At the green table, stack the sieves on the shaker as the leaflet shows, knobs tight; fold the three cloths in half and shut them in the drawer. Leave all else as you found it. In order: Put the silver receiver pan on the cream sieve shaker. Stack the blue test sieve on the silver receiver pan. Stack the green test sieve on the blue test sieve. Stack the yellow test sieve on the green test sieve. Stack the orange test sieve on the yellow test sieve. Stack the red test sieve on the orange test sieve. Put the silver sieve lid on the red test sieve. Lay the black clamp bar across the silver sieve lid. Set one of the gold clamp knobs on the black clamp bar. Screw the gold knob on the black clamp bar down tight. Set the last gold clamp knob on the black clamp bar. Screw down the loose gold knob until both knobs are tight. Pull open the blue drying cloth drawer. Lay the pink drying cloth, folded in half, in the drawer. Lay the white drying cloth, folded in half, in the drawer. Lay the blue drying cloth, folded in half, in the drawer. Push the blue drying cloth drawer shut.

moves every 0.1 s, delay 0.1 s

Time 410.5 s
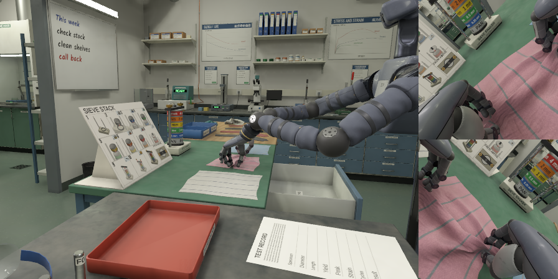C510 R542579586496600500401496513000t519547620i523560626m503556625r487552622l472554609e634529630 L525579543497600502585504448018t515476624i521445625m504441626r488448622l472422609e593540464

L500507498i500506499r500504500l500506500
Lt500497500m500501500r500500499l500507500
L499502500500500500500t500492499i500506498m500502500r500498500l500508500
L499503499500500500500t500498500i500494500m500495500r499489501l500501501
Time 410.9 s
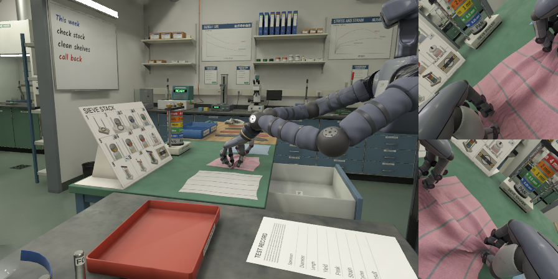C510 R542579586496600501401496513000t519548620i523561626m504556625r487552622l472554609e634529630 L525579543497600502585504448014t515475624i521451625m504441625r488452621l472430609e593540464

L499505498t500508501i500474503m500483501r499478502l501492500
Ri497478491 L499504498t500516501i500469501m500478500r500470500l500484500
L499502499t500518501i500476500m500482500r501478499l501488499
L499501499t500517500i500478497m500489499l500492500
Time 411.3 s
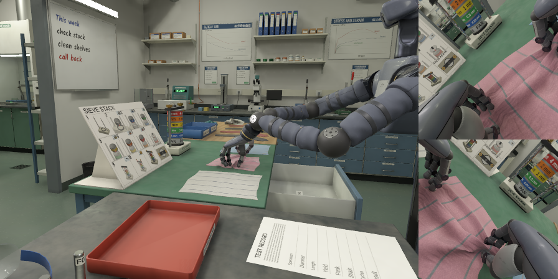C510 R542579586496600501401496513000t519548620i523561626m504556625r487552622l472554609e634529630 L525579542497600502585504448037t515478624i521428626m504424625r487426623l472421610e593540463

L498500500t500515500i500491499m500496500r500495499
L497500500499500499500t500511500i500497500l500498500
L496500501i500502501
L495500502499500499500t500497500
